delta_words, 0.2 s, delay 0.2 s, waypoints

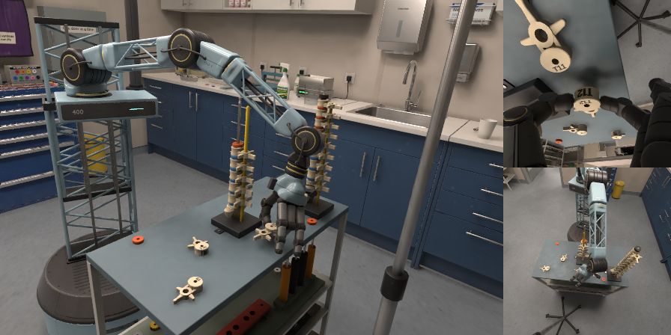R 87 520 841, -30 94 -16, 38 -3 -92, 36, tips 0 -31 158, 30 106 171, 0 28 160, -30 106 171. Camera 557, 2 36 93, 100 -6 0

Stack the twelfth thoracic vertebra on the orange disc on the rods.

R up 14 tipaway 0 close 14t500505498i500492505m500493498r500492505
